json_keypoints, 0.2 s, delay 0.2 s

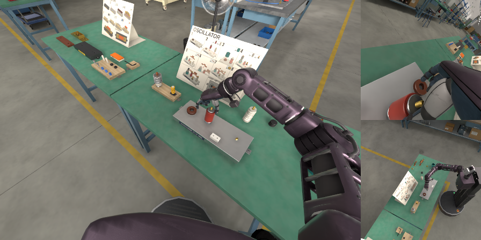R 523 -25 953, -1 0 -100, 18 98 -1, 51, tips 11 -6 103, 13 78 105, 5 37 62, -8 34 55, -18 33 50. Base. Head 11 54. Camera 124 11 1400, 58 11 -81, 19 -98 0
{"arm": {"points": [524.4, -24.6, 1072.6, 517.3, -59.9, 952.9, 529.7, 9.6, 952.4], "thumb": [11.5, -5.9, 103.3], "index": [12.6, 77.8, 105.2], "middle": [5.2, 36.9, 62.3], "ring": [-8.3, 34.1, 55.4], "little": [-17.8, 33.0, 50.2]}, "base": [0.0, 0.0, 0.000], "head": [0.190, 0.937]}

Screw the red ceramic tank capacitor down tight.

{"arm": {"points": [515.6, 0.5, 1073.4, 509.3, -28.9, 953.5, 520.0, 30.0, 953.3], "thumb": [13.0, 5.5, 104.2], "middle": [5.2, 36.9, 62.4], "ring": [-8.4, 34.1, 55.5], "little": [-17.6, 33.0, 50.2]}, "base": [0.0, -0.1, 0.000]}
